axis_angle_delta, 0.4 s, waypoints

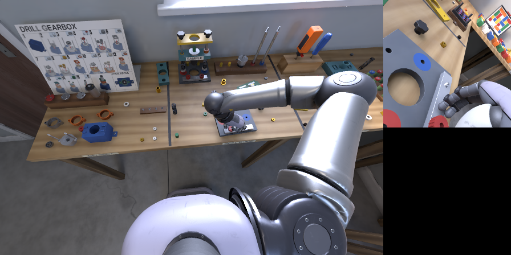R 385 -208 40, 0 0 -100, -22 -98 0, 34, tips 13 16 105, 20 62 105, 5 63 105, -9 34 55. Base. Head -6 63. Camera 114 -8 612, 45 -4 -89, -10 -99 0

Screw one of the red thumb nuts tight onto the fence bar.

position: 0.0 0.0 0.1; rotation: 0.00 0.00 1.00 63.9; gripper: 3.4; thumb: 0.0 0.0 0.0; index: 0.0 0.1 0.0; middle: 0.0 0.0 0.0; ring: 0.0 0.0 -0.1
base: 0.0 0.0 0.0
head: 0.1 -0.2
